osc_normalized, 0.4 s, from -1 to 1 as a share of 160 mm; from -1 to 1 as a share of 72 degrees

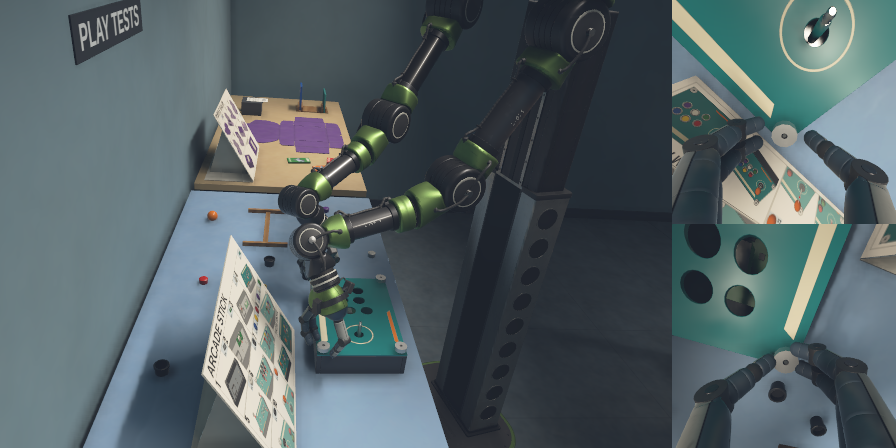R 501 35 77, 1 -1 -100, 98 17 0, 17, tips 0 -17 144, 12 15 146, -12 18 146. L 568 299 77, 1 -1 -100, -49 87 -2, 43, tips 0 31 145, 12 -29 147, -12 -30 146. Base. Camera 877 1111 820, -32 -83 -46, -94 32 8

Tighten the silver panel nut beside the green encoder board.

[0.000, 0.007, 0.001, 0.000, -0.001, -0.647, 0.98, 0.000, 0.000, 0.000, 0.000, 0.000, 0.000, 0.000, 0.000, 0.000, 0.001, -0.011, 0.004, -0.001, 0.003, 0.693, 0.33, 0.000, 0.000, 0.000, 0.000, 0.000, 0.000, 0.000, 0.000, 0.000, 0.000, 0.000, 0.000]
